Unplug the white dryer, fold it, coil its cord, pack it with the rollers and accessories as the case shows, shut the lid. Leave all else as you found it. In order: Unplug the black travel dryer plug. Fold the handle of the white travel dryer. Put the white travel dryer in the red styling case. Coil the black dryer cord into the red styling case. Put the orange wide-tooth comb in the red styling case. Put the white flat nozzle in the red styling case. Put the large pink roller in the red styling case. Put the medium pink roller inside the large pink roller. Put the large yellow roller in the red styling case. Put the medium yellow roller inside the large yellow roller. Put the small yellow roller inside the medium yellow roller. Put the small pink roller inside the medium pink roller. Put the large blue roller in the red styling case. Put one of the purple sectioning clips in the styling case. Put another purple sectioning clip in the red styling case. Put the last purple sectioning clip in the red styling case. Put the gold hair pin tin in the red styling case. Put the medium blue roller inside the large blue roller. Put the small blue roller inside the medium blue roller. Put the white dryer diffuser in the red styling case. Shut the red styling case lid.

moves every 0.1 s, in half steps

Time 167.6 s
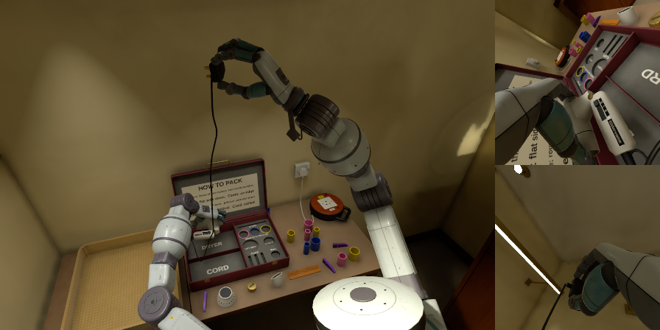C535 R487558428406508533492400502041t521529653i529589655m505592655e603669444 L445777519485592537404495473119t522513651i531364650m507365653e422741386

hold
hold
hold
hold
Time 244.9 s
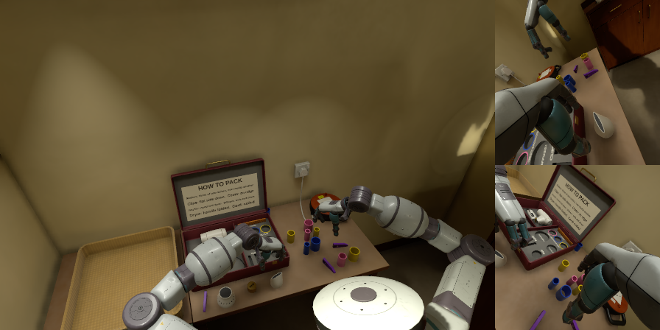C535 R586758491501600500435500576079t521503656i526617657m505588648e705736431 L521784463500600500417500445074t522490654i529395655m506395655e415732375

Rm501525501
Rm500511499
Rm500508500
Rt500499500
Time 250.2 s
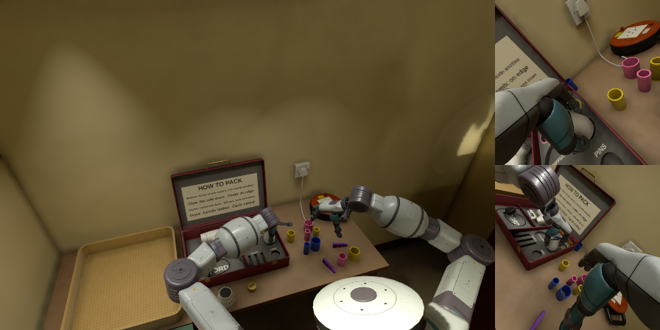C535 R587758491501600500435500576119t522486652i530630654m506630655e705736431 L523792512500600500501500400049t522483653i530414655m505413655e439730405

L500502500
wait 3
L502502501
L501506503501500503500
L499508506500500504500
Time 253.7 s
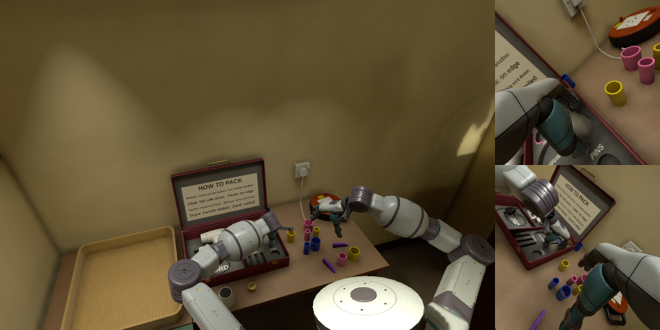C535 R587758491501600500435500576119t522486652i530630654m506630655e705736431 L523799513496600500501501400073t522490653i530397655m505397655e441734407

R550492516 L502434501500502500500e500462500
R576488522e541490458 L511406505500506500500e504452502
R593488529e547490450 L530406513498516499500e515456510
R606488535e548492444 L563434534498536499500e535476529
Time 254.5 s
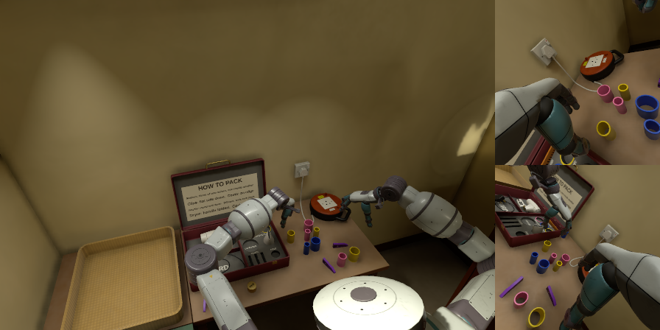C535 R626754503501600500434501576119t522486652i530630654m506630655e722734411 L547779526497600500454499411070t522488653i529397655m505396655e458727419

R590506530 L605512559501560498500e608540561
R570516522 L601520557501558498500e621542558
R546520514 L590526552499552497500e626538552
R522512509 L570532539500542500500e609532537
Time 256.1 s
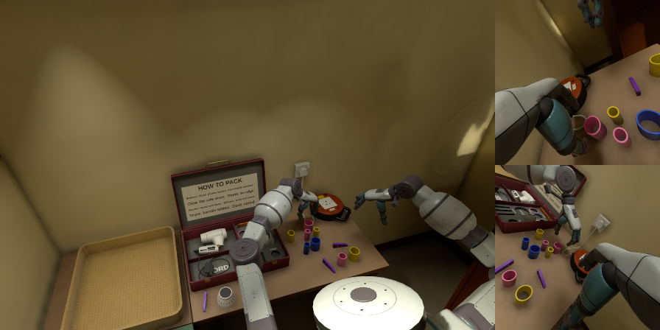C535 R643757508501600500434501576119t522486652i530630654m506630655e726734404 L575786541499600500414499449070t522488653i529397655m505396655e494738434

L508526484t500498500i500502500m500503500
L516552468i500501500m500501500
L513562473t500494500i500503500m501502500
L506550487t500498500m500502500
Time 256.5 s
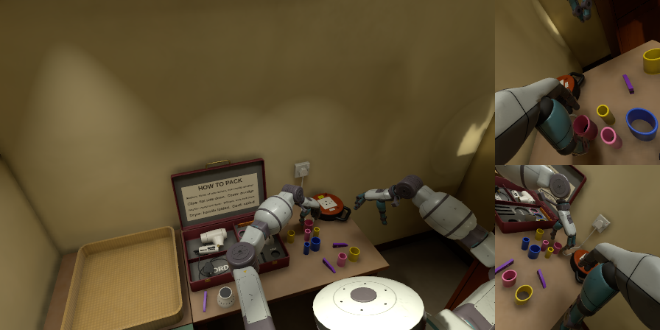C535 R643757508501600500434501576119t522486652i530630654m506630655e726734404 L577795536499600500414499449067t522486653i529398655m506398655e491743433

R500500500 L502530496t500497500
Lt500501500
hold
hold
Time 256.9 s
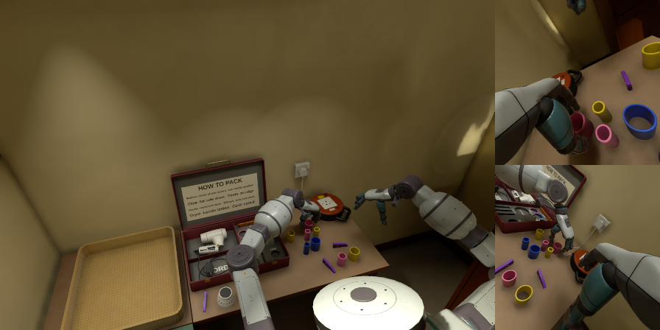C535 R643757508501600500434501576119t522486652i530630654m506630655e726734404 L577798536499600500414499449064t522484653i529400655m505400655e490746432

Lt500499500i500502500m500502500
Lt500495500i500505500m500506500
hold
L500500500i500505500m500506500
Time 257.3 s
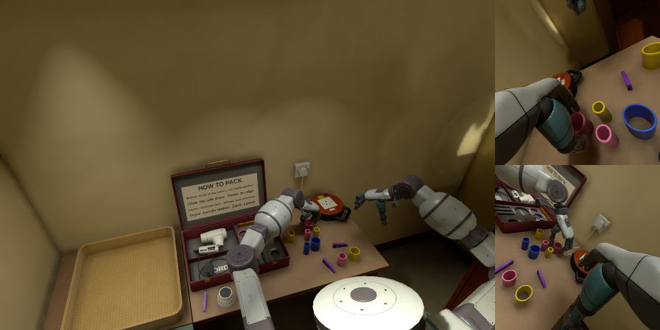C535 R643757508501600500434501576119t522486652i530630654m506630655e726734404 L577798536499600500414499449055t522480653i529404655m505405655e490746432

Lt499496500i501506500m500506500
Lt499496500i501506500m500506500
Li500506500m500506500
Lt500496500i500506500m500506500
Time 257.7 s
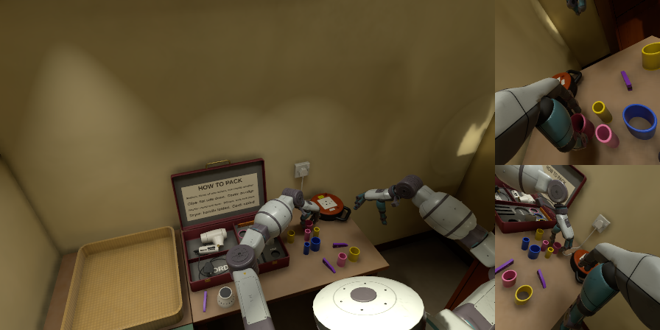C535 R643757508501600500434501576119t522486652i530630654m506630655e726734404 L577798536499600500414499449044t521477653i530411655m505412655e490746432

Lt500496500i500506500m500506500
Lt501500500i500506500m500501500
Lt500497499i500502499m500501499
Lt500493499i500503499m500502499
Lt501488498i500505498m500504498
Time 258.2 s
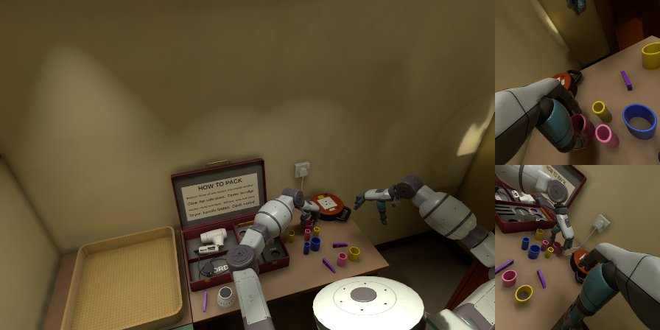C535 R643757508501600500434501576119t522486652i530630654m506630655e726734404 L577798536499600500414499449042t521477653i530415655m505414655e490746432

Lt501491499i500504499m500503499
L500496500i500505499m501504499
L498476499500498500500t500492499
L489452499500496500500e487466500
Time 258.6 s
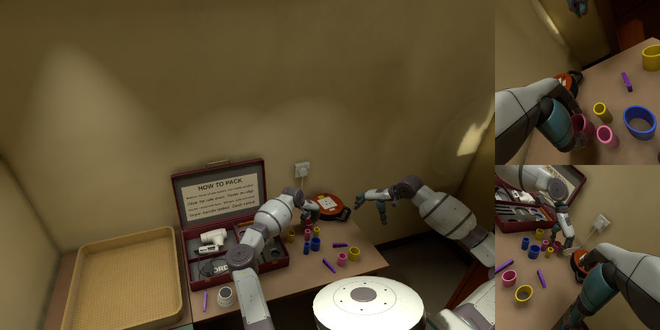C535 R643757508501600500434501576119t522486652i530630654m506630655e726734404 L577795536499600500415499448040t522476653i530415654m506415655e490745432

L462434495500484500500
L436430490501472498500
L407438485499460497500
L390450483498452499500t500490499i499506499m500504499e399452456
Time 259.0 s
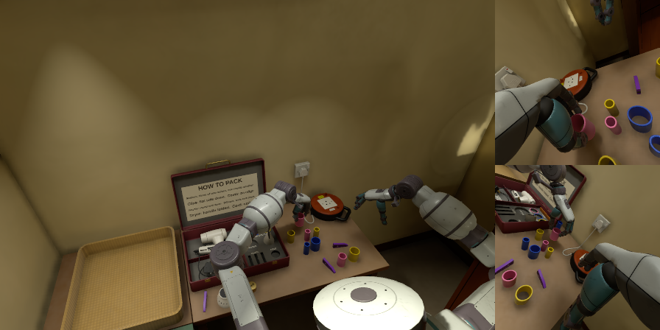C535 R643757508501600500434501576119t522486652i530630654m506630655e726734404 L561782534500600500429499429040t521476653i530415654m506415655e476735429

L382460481500448500500t500489499e401450453
L382468481500448500500t501488498i499507499e411458451
L379478482498446499500m500505499e419466448
L377482483498446499500e426470447
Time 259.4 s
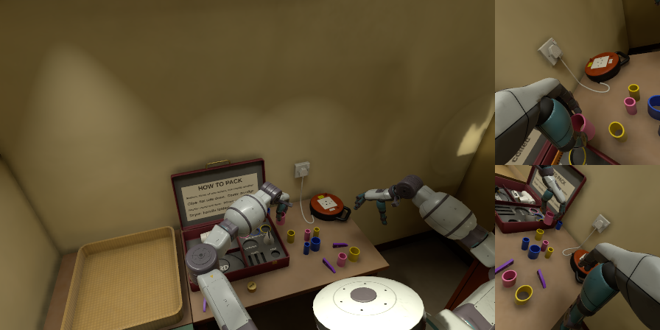C535 R643757508501600500435501576119t522486652i530630654m506630655e726734404 L535775530500600500462500407040t522475653i530415655m506414655e456726418

L377490483500446500500e434474449
L377496481500444500500e443478453
L377504481500444500500e450484457
L379514482497446501500e455498460
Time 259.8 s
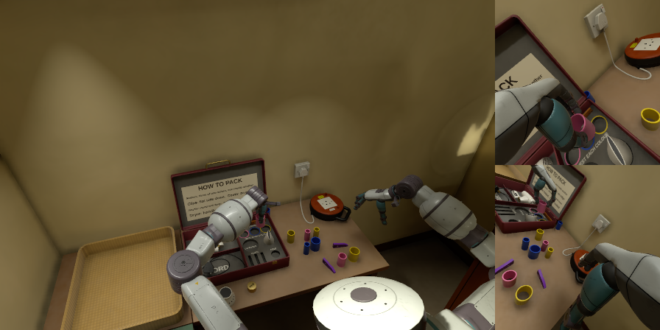C535 R643757508501600500434501576119t522486652i530630654m506630655e726733404 L509775527501600500502500400040t522475653i530415655m506415655e442722408

L387528484497450501500e463504466
L404540486499458502500e472510475
L435548492499472502500e483516485
L464550495499484502500e492520494
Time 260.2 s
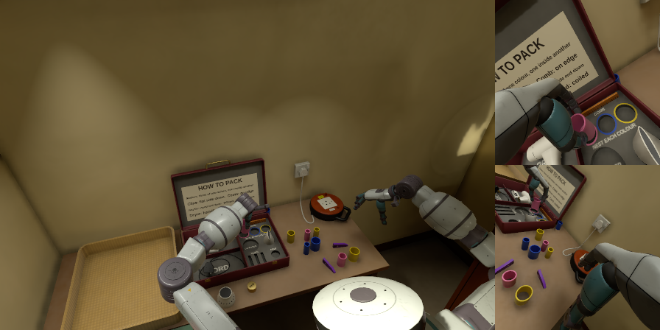C535 R642757508501600500434501576119t522486652i530630654m506630655e726734404 L491784525501600500529499404040t522475653i530415655m506415655e435724402

L485532499499492502500e498512499
hold
L502500501
hold
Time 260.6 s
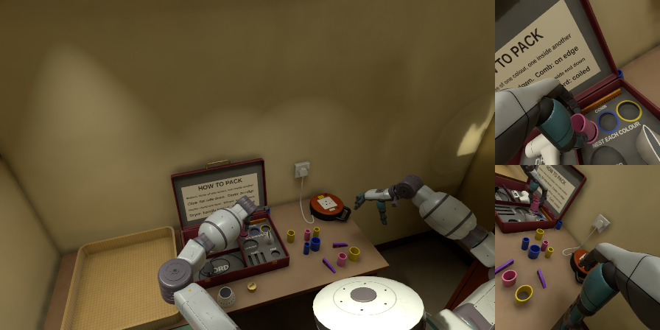C535 R643757508501600500435501576119t522486652i530630654m506630655e726734404 L490786525500600499531499405040t522475653i530415655m506415655e435726402

hold
L500500500t499489498i500507498
hold
hold
hold
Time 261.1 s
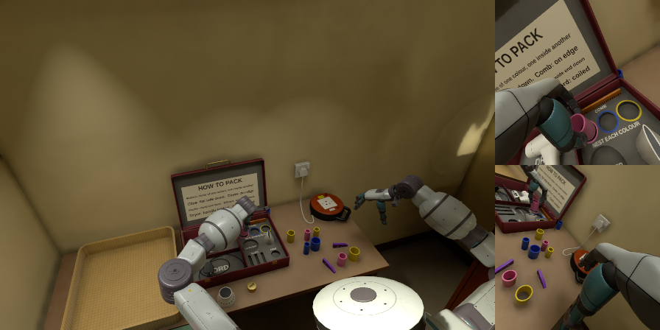C535 R643757508501600500434501576119t522486652i530630654m506630655e726734404 L490786525500600499531499405040t521475653i530415655m506415655e435726402

L500504500
L499508502499500502500
L498510504498500504500
L500510504498500504500
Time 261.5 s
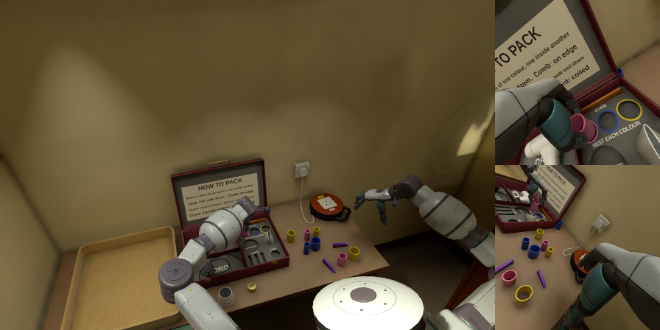C535 R642757508501600500435501576119t522486652i530630654m506630655e726734404 L489788525499600499531499405040t521475653i530415655m506415655e436726402

L501512503
L500512500
L501512498
L501512498
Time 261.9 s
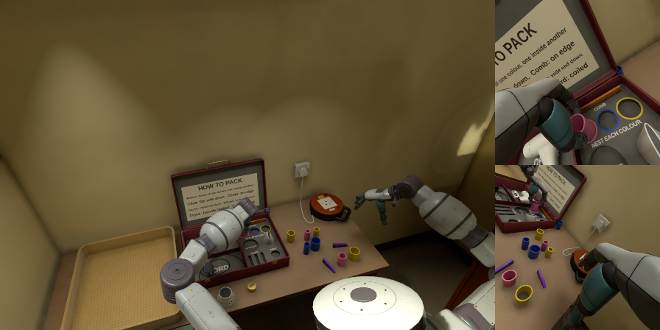C535 R643757508501600500434501576119t522486652i530630654m506630655e726734404 L489790525498600498531499405040t521475653i530415655m506415655e436727403

L500512500
L500512500t501489498
L500512500
L500512500
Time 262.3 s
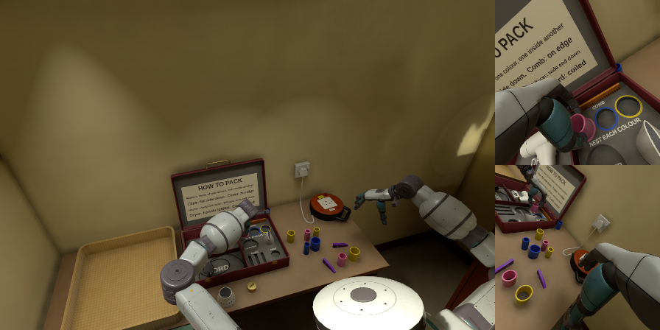C535 R643757508501600500434501576119t522486652i530630654m506630655e726734404 L489792525498600498531499405040t521475653i530415654m506415655e436729403

hold
L500502500
hold
hold
Rt500504501i500497501m500497500 Lt501493499i500504499m500503499
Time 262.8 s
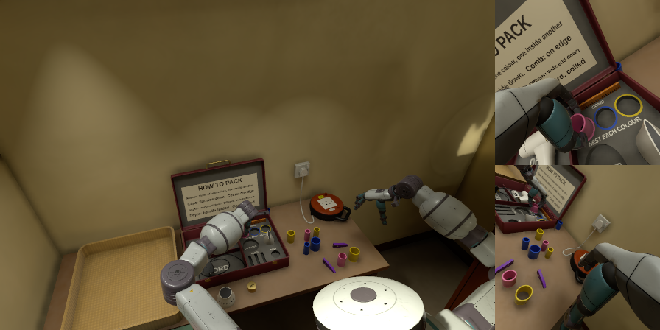C535 R643757508501600500435501576119t522486652i530630654m506630655e726734404 L489794525498600498531499405040t521475653i530415654m506415655e436729403

Rt500508501i500494501m500494500 Lt500499500i500501500m500501500
Rt500511501i500491501m500491500 Lt500501500i500499500m500499500
Rt500512501i500490500m500489500
Rt500509501i500490500m500489500 Lt500501500i500499500m500498500
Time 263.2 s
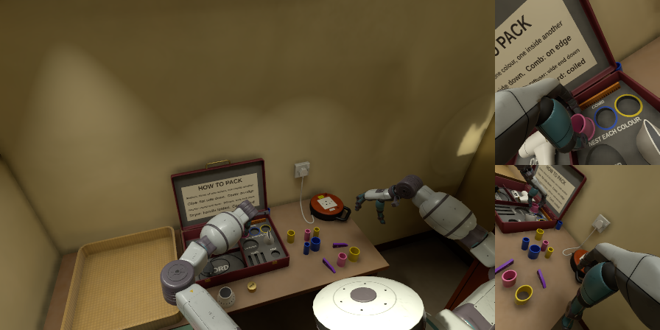C535 R643757508501600500435501576104t522496653i530620655m506621655e726734404 L489794525498600498531499405043t521477653i530414655m505414655e436729403

Ri500490500m500489500 Li500499500
Ri500489500m500489500 Lt500504500i500495500m500495500
Rt499500498i500489500m500489500 Lt500507500i500490500m500490500
Rt499504499i500489500m500488500 Lt500506500
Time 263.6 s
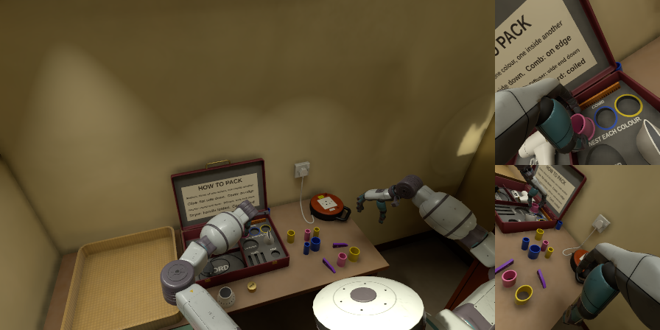C535 R643757508501600500434501576086t522502654i529608655m506609655e726734404 L489794525498600498531499405048t521479653i530411655m505411655e436729403

Rt500508499i500490500m500489500 Lt500502500m500494499
Rt500510500i500495500m500495500 Lt501499500
Rt500510500i500496500m500496500 Lt501497500
Rt500510500
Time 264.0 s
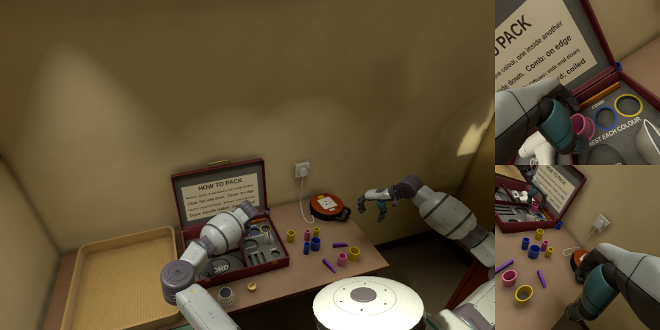C535 R643757508501600500435501576066t521512653i529598655m506598655e726734404 L489794525498600498531499405058t521482653i530404655m505403654e436729403

Rt500502500i500496500m500497500
Ri500499500m500499500
Rt500501500
Rt500502500i501500500 L500492500
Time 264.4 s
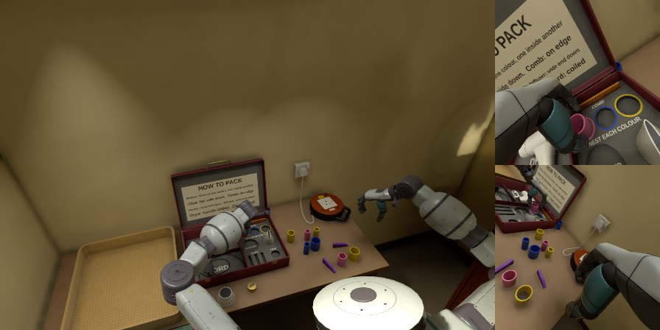C535 R643757508501600500435501576060t521516653i529596655m506596655e726734404 L489794525498600498531499405057t522481653i530404655m505403654e436729403

Rt501511499i500494499m500497499 L500468500e502478501
Rt500502500i500501500m500501500 L516452495e504470502
Rt500501500i500502500m500501500 L552454481500504500500e505476503
L586470467500508500500e513482511
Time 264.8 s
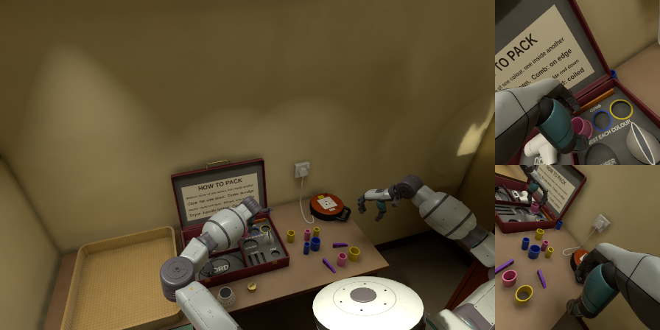C535 R642757508501600500435501576055t522520653i530596655m506596654e726734404 L496785522498600499529499404057t522481653i530404655m505403654e437725403

L607478460500508500500e519482516
L614488456500508500500e523484521
L616492455500508500500
L616492455498510499500
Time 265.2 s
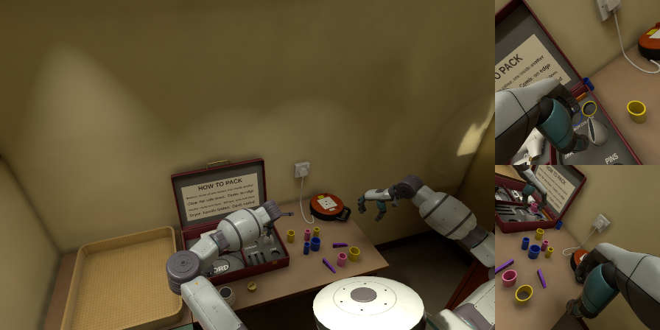C535 R643757508501600500435501576056t522520653i530596655m506596654e726734404 L521782512498600500523500403057t522481653i530404655m505403654e442722407

L616492455498510499500e539492533
L616496455498508499500e542486532
L618496456498508499500e546488534
L618496456498510499500e553492538
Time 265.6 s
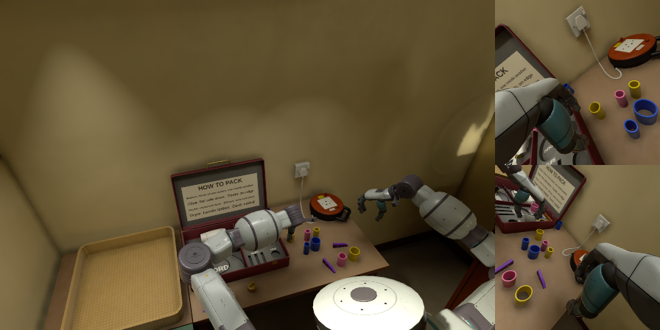C535 R643757508501600500435501576056t522520653i530596655m506596654e726733404 L546781502498600499517500401057t522481653i530404655m505403654e451719414

L616502455498510499500e556500539
L615500457501508498500e559498539
L616504455501508498500e566494538
L618502456500510500500e571494538
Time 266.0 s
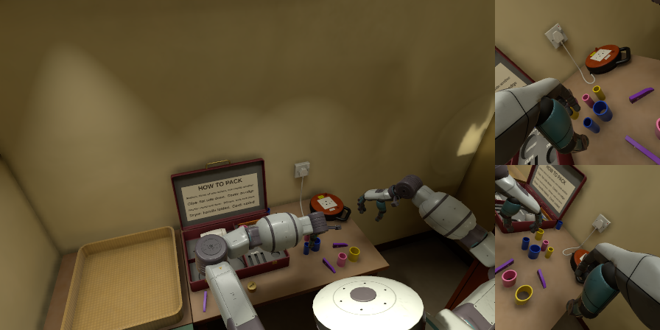C535 R642757508501600500434501576056t522520653i530596655m506596654e726734404 L570781493499600500510500401057t522481653i530404655m505403654e464719422

L618502456498510499500e575498538
L615512454498510499500e576504536
L606508462501508498500e576502531
L592514463500506500500e565508526
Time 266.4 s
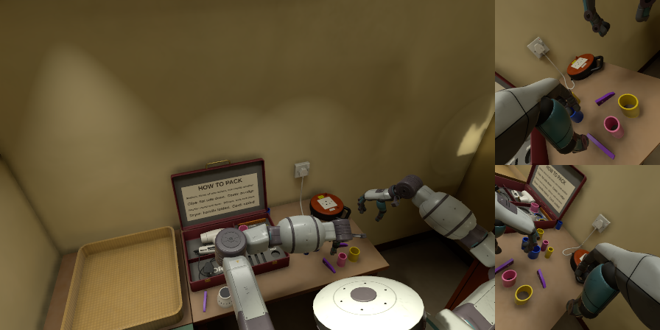C535 R643757508501600500434501576056t522520653i530596655m506596654e726734404 L594783483499600500504500400057t522481653i530404655m505403654e481718429

L570518472500506500500e553514520
L547518483e532510512
L521510493
hold
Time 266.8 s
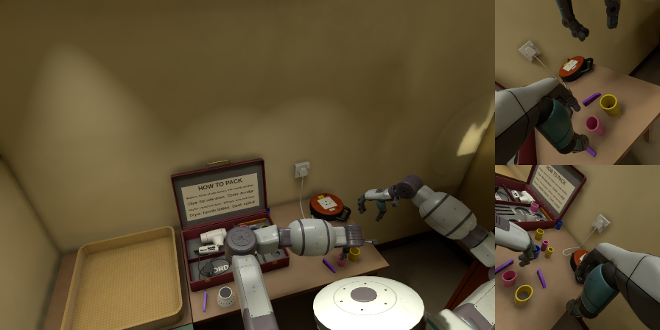C535 R643757508501600500434501576056t522520653i530596655m506596654e726734404 L602785479499600500502500400057t522481653i530404655m505403654e490720432

L498500499
hold
L507508499t500499500i500501500m500502500
L529528501499502497500t500496500i500502500m500501500
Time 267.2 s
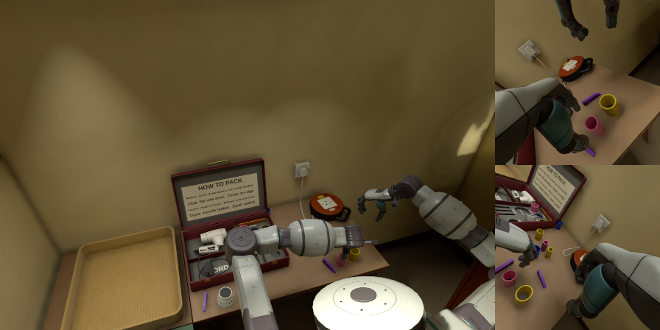C535 R642757508501600500434501576056t522520653i530596655m506596654e726734404 L604787479499600500502500400056t522480653i530404655m505404654e490721432

L539546502t500499500i500501500
L528550503m500501500e527528509
L513540502e513516504
L500520500
